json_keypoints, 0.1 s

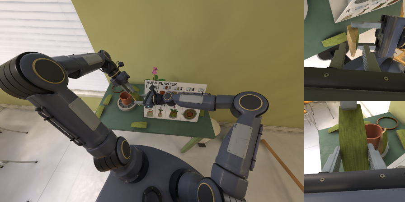R 401 258 206, 0 91 -42, 100 0 0, 48. L 400 305 272, 0 -57 -82, 0 -82 57, 32. Base. Camera 43 28 736, 57 21 -80, 35 -94 0
{"right": {"points": [400.7, 149.0, 256.8, 366.8, 258.0, 206.5, 434.7, 257.9, 206.4]}, "left": {"points": [400.6, 372.7, 371.2, 400.1, 283.4, 287.0, 400.1, 325.9, 257.7]}, "base": [0.0, 0.0, 0.000]}

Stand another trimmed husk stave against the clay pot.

{"right": {"points": [400.7, 149.0, 256.9, 371.6, 258.0, 206.6, 429.7, 257.9, 206.5]}, "left": {"points": [399.9, 369.9, 369.0, 399.9, 294.6, 275.0, 399.9, 311.2, 263.9]}}
